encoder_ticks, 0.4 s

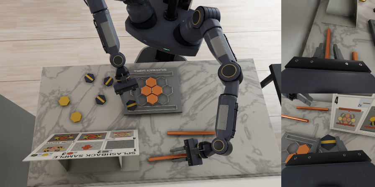R joints -3 47 18 98 51 -2 88, 596 33 93, 55 55 -63, 71 -71 0, 49. L joints 32 74 44 26 -9 70 96, 731 309 54, 40 -67 -62, -86 -52 0, 33. Torso joints 537. Base. Camera 897 208 1091, -34 -15 -93, -41 91 1
2015,2578,2248,3167,2625,2022,3048,49,2409,2890,2545,2344,1944,2848,3135,33,537,0,0,2048

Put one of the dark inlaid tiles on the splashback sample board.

1974,2588,2221,3156,2572,2182,3002,41,2409,2890,2545,2343,1944,2848,3135,34,537,0,0,2048
